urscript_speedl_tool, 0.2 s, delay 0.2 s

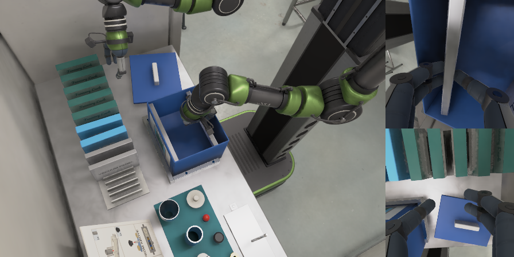R -174 775 595, -16 98 -7, -43 0 90, 42, tips 0 -30 146, 12 29 147, -12 29 147. L 101 840 463, 25 92 30, -85 35 -40, 10, tips 0 13 145, 12 -14 146, -12 -15 146. Base. Camera 1823, 8 89 45, 100 -9 0

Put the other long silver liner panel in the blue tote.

speedl(in_tool([0.000, 0.000, 0.000, 0.00, 0.00, 0.00]), a=5) # right
rq_move(169) # right
set_thumb([0.000, 0.000, 0.000]) # right
set_index([0.000, 0.000, 0.000]) # right
set_middle([0.000, 0.000, 0.000]) # right
speedl(in_tool([0.000, 0.000, 0.000, 0.00, 0.00, 0.00]), a=5) # left
rq_move(228) # left
set_thumb([0.000, 0.026, 0.005]) # left
set_index([0.000, -0.026, 0.006]) # left
set_middle([0.000, -0.027, 0.005]) # left
set_base([0.000, 0.000, 0.00])
